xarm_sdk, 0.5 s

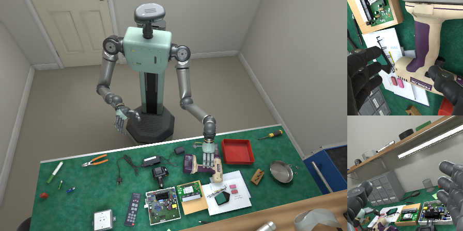R 643 -7 1175, 80 56 21, 60 -72 -36, 91, tips 0 -55 145, 23 53 147, 0 53 147, -23 53 147. L 707 470 937, 56 12 -82, -83 9 -56, 65, tips 0 42 145, 23 -40 147, 0 -40 147, -23 -40 147. Camera 1168 194 2083, -56 3 -83, -8 99 9
right.set_servo_cartesian([643.2, -6.7, 1174.9, -59.4, -65.6, -83.2])
right.set_gripper_position(613)
right.move_thumb(0.0, -55.3, 144.9)
right.move_index(23.0, 53.4, 146.8)
right.move_middle(0.0, 53.4, 146.8)
right.move_ring(-23.0, 53.4, 146.8)
left.set_servo_cartesian([707.4, 469.7, 936.8, -145.8, 8.7, -90.4])
left.set_gripper_position(435)
left.move_thumb(0.0, 42.0, 144.8)
left.move_index(23.0, -40.3, 146.7)
left.move_middle(0.0, -40.3, 146.7)
left.move_ring(-23.0, -40.3, 146.7)

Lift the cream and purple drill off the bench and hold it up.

right.set_servo_cartesian([643.0, -6.9, 1175.0, -59.1, -65.5, -83.4])
right.set_gripper_position(617)
right.move_thumb(0.0, -55.7, 144.8)
right.move_index(23.0, 53.8, 146.8)
right.move_middle(0.0, 53.8, 146.8)
right.move_ring(-23.0, 53.8, 146.8)
left.set_servo_cartesian([704.0, 467.4, 910.3, -153.2, 3.8, -91.7])
left.set_gripper_position(440)
left.move_thumb(0.0, 42.2, 144.7)
left.move_index(23.0, -40.9, 146.7)
left.move_middle(0.0, -40.9, 146.7)
left.move_ring(-23.0, -40.9, 146.7)
